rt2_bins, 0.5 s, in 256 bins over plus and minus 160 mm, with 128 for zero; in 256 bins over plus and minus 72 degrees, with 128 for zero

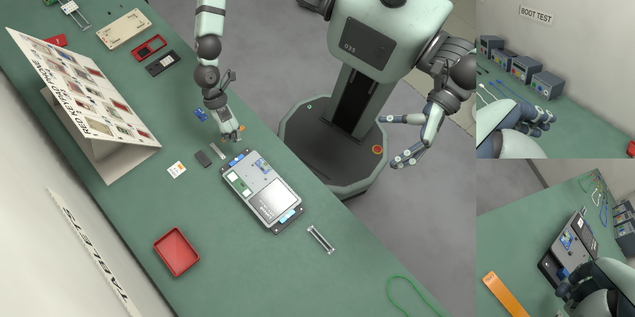R 507 -183 874, 12 -3 -99, 29 96 1, 18, tips 14 18 91, 14 61 91, 6 37 62, -9 34 55. L 417 193 1158, 59 -64 -48, -69 -72 11, 81, tips 13 10 103, 18 -89 104, 3 -89 105, -11 -90 102. Base. Camera 884 181 1911, -30 -26 -92, -62 79 -2

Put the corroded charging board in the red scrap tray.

0 129 155 145 152 114 79 192 128 128 128 128 128 128 128 128 128 128 128 128 128 128 128 128 128 128 0 128 128 128 128 128 128 128 128 128 128 128 128 128 128 128
